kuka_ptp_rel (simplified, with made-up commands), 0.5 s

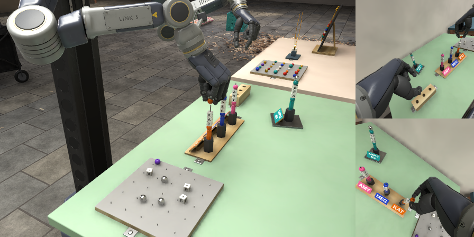R joints 44 57 -85 90 47 -68 43, 524 -120 162, -19 15 -97, 98 11 -17, 3, tips 15 34 125, 15 61 126, 6 43 73, -10 40 65, -22 39 59. L joints 68 24 -35 95 62 -92 -30, 451 302 205, 1 -41 -91, -93 33 -15, 18, tips 15 -23 124, 15 -71 126, 6 -43 74, -10 -40 66, -21 -39 59. Torso joints 704. Base. Camera 824 -792 487, -45 76 -47, 86 51 0

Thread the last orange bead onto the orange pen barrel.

R: PTP_REL {A1 -0.38, A2 -1.29, A3 -0.71, A4 -0.99, A5 -1.34, A6 1.21, A7 0.09}
R: GRIP(0.5)
L: GRIP(18.1)
